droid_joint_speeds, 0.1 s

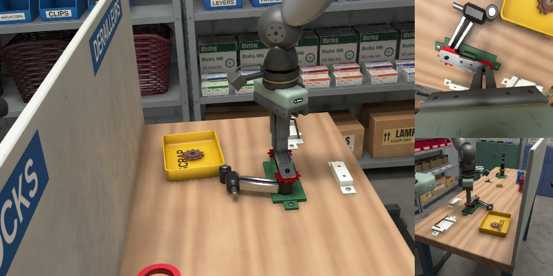R joints -13 32 -23 110 18 42 134, 520 -46 63, 0 0 -100, 43 -90 0, 7. Torso joints 495. Camera 662 826 529, 0 -89 -46, -100 4 -6

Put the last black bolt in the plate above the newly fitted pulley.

[-0.19, 0.06, -0.25, 0.00, 0.22, 0.04, 0.90, 0.80, 0.000]
